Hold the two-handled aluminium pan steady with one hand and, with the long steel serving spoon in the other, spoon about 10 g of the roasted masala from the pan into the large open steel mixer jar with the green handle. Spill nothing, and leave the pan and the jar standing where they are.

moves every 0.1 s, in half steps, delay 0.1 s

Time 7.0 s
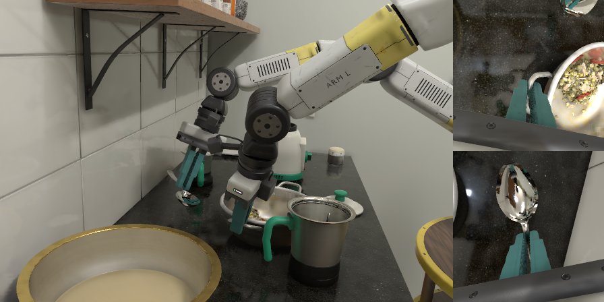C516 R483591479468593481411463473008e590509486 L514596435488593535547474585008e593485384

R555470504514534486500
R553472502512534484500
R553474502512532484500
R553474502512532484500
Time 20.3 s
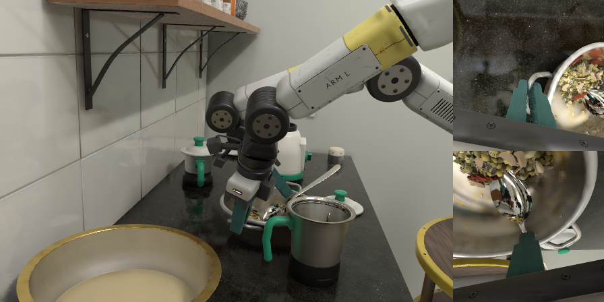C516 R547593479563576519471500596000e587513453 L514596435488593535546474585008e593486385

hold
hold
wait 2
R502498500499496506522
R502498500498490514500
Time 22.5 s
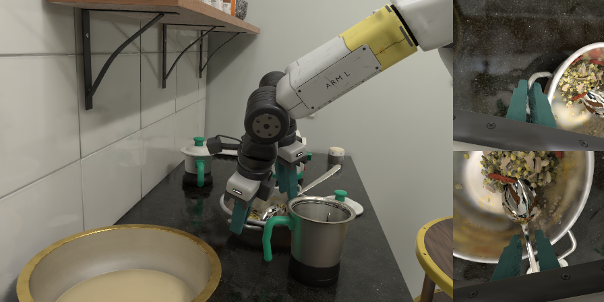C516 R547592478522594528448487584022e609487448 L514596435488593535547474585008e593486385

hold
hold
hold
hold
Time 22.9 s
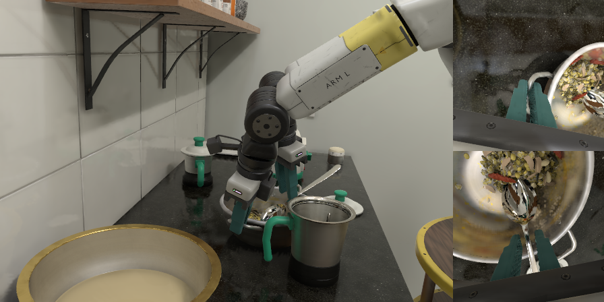C516 R547592478522594528448487584022e609487448 L514596435488593535547474585008e593486385

hold
hold
hold
hold
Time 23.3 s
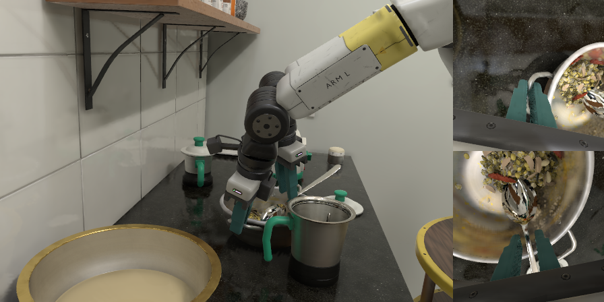C516 R547592478522594528448487584022e609487448 L514596435488593535547474585008e593486385

hold
hold
hold
hold
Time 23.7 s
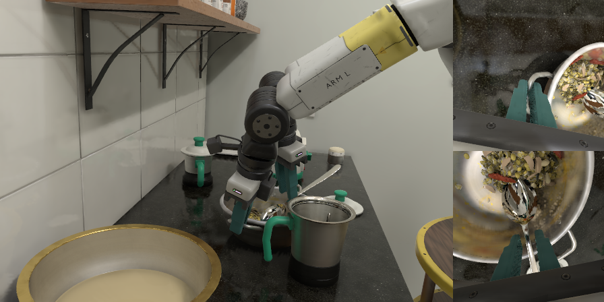C516 R547592478522594528448487584022e609487448 L514596435488593535547474585008e593486385

hold
hold
hold
hold
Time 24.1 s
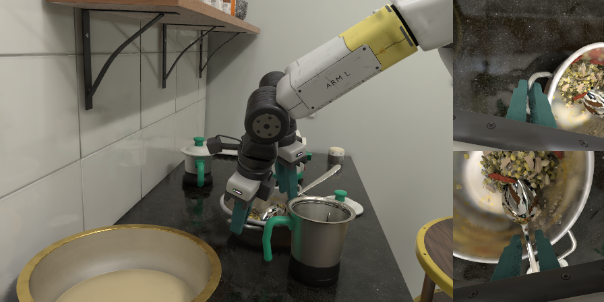C516 R547592478522594528448487584022e609487448 L514596435488593535547474585008e593486385

hold
hold
hold
hold
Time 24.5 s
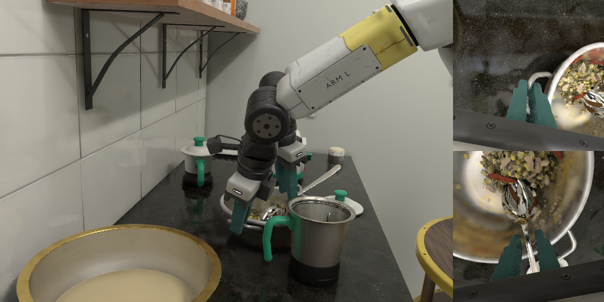C516 R547592478522594528448487584022e609487448 L514596435488593535547474585008e593486385

hold
hold
hold
hold
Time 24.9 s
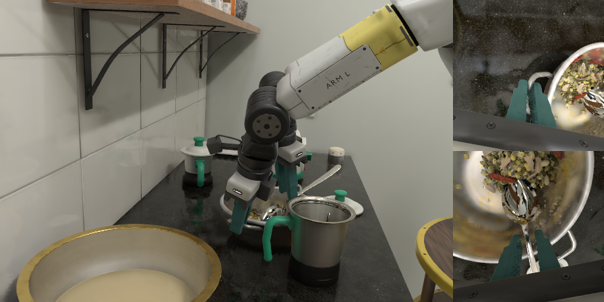C516 R547592478522594528448487584022e609487448 L514596435488593535547474585008e593486385

hold
hold
hold
hold
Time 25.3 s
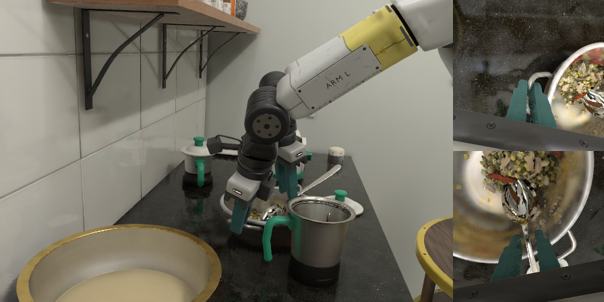C516 R547592478522594528448487584022e609487448 L514596435488593535547474584008e593486385

hold
hold
hold
hold
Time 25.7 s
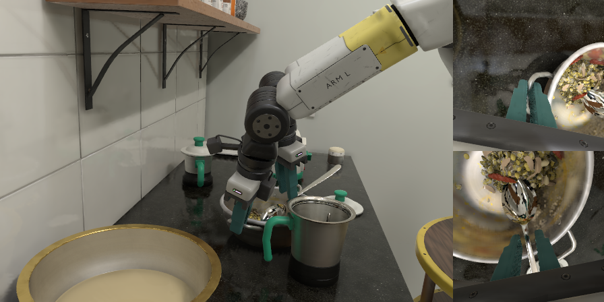C516 R547592478522594528448487584022e609487448 L514596435488593535547474584008e593486385

hold
hold
hold
hold
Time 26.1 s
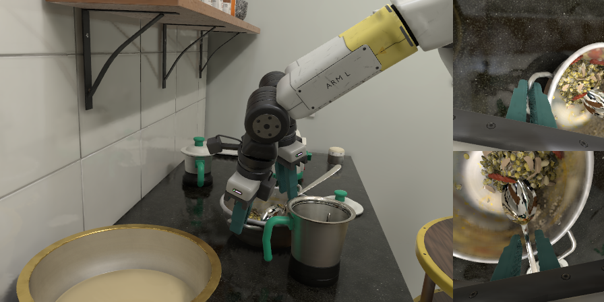C516 R547592478522594528448487584022e609487448 L514596435488593535547474584008e593486385

hold
hold
hold
hold
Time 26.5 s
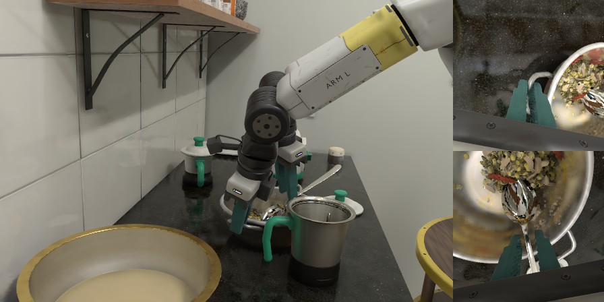C516 R547592478522594528448487584022e609487448 L514596435488593535547474584008e593486385

hold
hold
hold
hold
